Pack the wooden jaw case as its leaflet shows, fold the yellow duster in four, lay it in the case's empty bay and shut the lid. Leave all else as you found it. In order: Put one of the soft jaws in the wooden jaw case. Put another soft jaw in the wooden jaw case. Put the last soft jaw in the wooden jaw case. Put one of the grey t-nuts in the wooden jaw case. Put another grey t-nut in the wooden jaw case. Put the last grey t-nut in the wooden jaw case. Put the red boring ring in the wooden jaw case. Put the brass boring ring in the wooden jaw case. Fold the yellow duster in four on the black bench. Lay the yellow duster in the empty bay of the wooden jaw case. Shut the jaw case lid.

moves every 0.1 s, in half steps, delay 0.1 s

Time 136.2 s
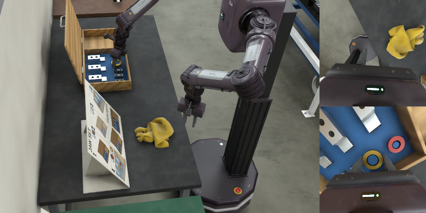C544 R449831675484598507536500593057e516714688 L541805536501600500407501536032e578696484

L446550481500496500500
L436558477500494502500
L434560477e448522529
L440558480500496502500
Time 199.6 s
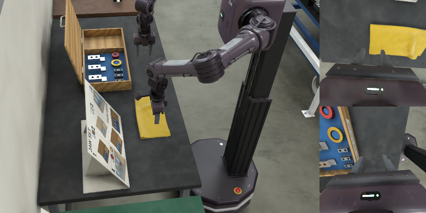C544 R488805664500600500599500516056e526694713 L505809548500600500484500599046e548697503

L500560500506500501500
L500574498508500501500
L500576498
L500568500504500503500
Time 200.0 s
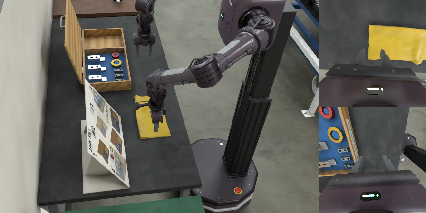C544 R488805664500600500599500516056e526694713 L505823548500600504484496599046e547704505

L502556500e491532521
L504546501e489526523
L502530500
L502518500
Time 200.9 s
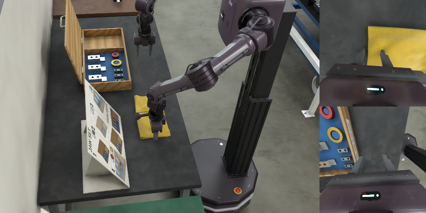C544 R488805664500600500599501516056e526694713 L504837548499600505484495599046e545713511

hold
hold
L501500504502500500463
hold
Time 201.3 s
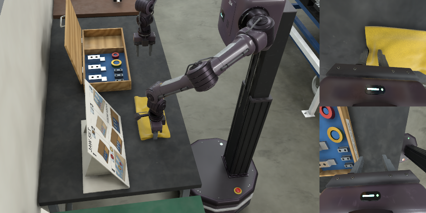C544 R488805664500600500599500516056e526694713 L504837548499600505484495599022e545713511

hold
hold
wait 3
L503488510
L501474524498500500500
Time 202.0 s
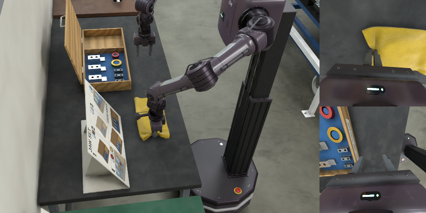C544 R488805664500600500599500516056e526694713 L504837548499600505484495599005e545713511

L494452542496500499500
L492436559494500499500
L493432570494500499500
L494436574494500499500
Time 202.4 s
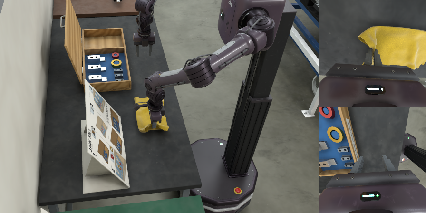C544 R488805663500600500599500516056e526694713 L503827557499600503484497599005e542709513

L492446578
L489458583
L490482589
L490508589e468516585
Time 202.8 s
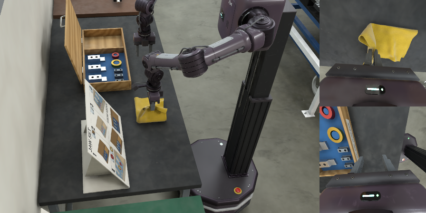C544 R488805664500600500599500516056e526694713 L500815574500600500484500599005e536706522

L493530584
L492540576
L494544562
L495542550
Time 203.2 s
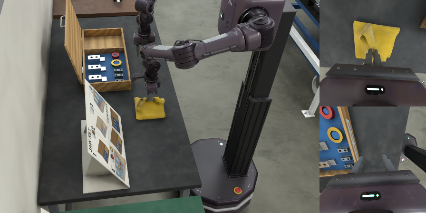C544 R488805664500600499599500516056e526694713 L498821593500600500484500599005e531711540

L496542542
L497538536
L498528526
L500516516500500500525
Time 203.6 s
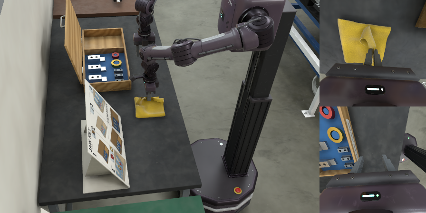C544 R488805664500600500599501516056e526694713 L497830603500600500484500599005e531718553

L501506506
hold
hold
hold
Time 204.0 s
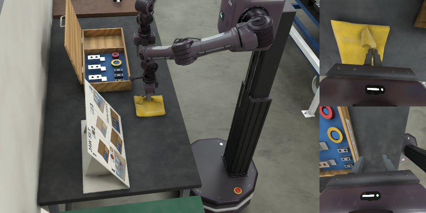C544 R488805664500600499599500516056e526694713 L496833606500600500484500599009e532720556

hold
L502498500
L500498514
R502496498 L500496530
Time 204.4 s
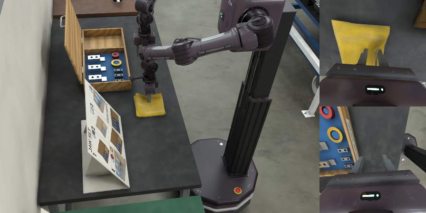C544 R488805664500600500599500516056e526694713 L496833606500600500484500599030e532720557

L498490548
L495480554
R502496498 L499448538
L505420511
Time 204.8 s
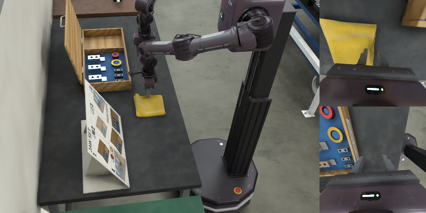C544 R488805664500600500599500516056e526694713 L495831616500600500484500599030e533721566

R502496488 L519424464500496500500
R501496476 L534444428500492500500
R497498461 L541458409500492500500e496468397
R493500449 L545466405500492500500e505470400
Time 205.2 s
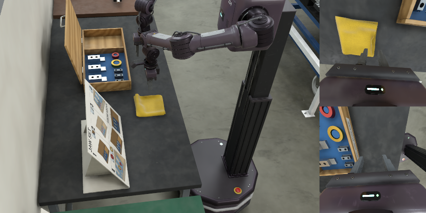C544 R488805663500600499599500516056e525694712 L497817613500600500482500598030e529712552

R491502432 L545470407500490498500
R489502420500502500500 L545470407500490498500
R489504414e460512422 L545470407500490500500
R490504412 L547468409500488500526
